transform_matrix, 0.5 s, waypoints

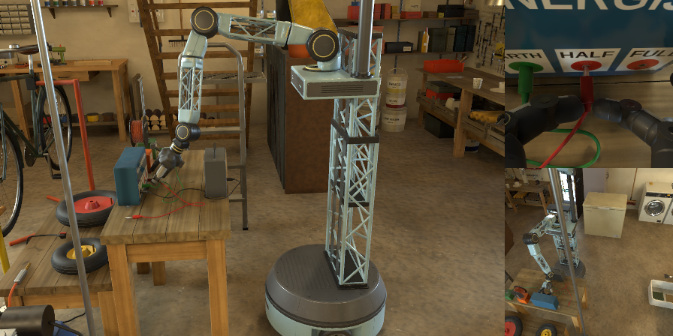R 808 67 43, 60 -7 -80, -8 -100 3, 8, tips 0 -18 158, 30 95 176, 0 14 161, -30 99 175. Base. Camera 487 2017 833, -6 -93 -36, -100 7 -2
matrix: 0.798 -0.081 0.597 0.808 -0.048 -0.996 -0.072 0.067 0.600 0.029 -0.799 0.043; gripper: 0.008; thumb: 0.000 -0.018 0.158; index: 0.030 0.095 0.176; middle: 0.000 0.014 0.161; ring: -0.030 0.099 0.175
base: 0.000 0.000 0.000

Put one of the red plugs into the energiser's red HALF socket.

matrix: 0.792 -0.110 0.601 0.803 -0.073 -0.994 -0.087 0.067 0.606 0.025 -0.795 0.039; gripper: 0.016; thumb: 0.000 -0.021 0.158; index: 0.030 0.116 0.164; middle: 0.000 0.018 0.160; ring: -0.030 0.118 0.163
base: 0.000 0.000 0.001
